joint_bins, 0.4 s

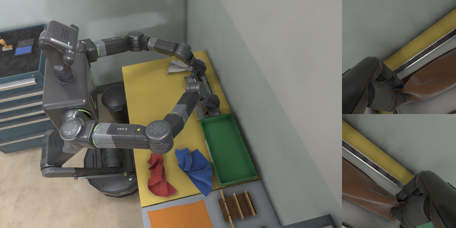R joints 104 24 -108 76 -107 60 -118, 637 -106 40, -13 1 -99, 99 -1 -13, 0, tips 15 35 124, 20 51 126, 4 47 124, -12 47 122, -28 49 109. L joints 79 22 -66 75 48 -80 47, 641 105 40, -13 -2 -99, -99 0 13, 0, tips 16 -35 125, 21 -51 126, 4 -50 125, -13 -47 122, -28 -49 109. Torso joints 211. Base. Camera 358 -688 1037, 7 51 -86, 97 -23 -6

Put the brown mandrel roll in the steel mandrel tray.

128 127 128 127 130 130 127 0 128 128 128 128 128 128 128 128 128 128 128 128 128 128 128 128 128 129 127 130 127 127 0 128 128 128 128 128 128 128 128 128 128 128 128 128 128 128 128 128 128 128
